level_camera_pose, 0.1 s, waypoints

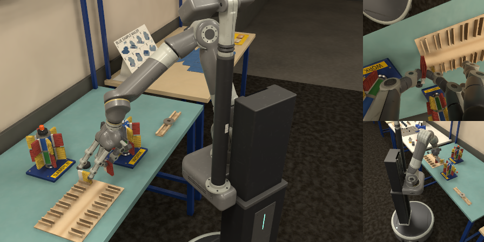R -294 860 1137, -23 97 7, -68 -11 -73, 3, tips 0 -14 175, 30 100 174, 0 12 177, -30 107 170. Base. Camera 986, 0 51 86, 100 1 0
R426715534477597507432489427003t500500500i500500500m500500500r500500500 B500500500

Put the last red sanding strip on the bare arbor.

R422708544481597515410489459000t500519491i500494502m500470484r500495503
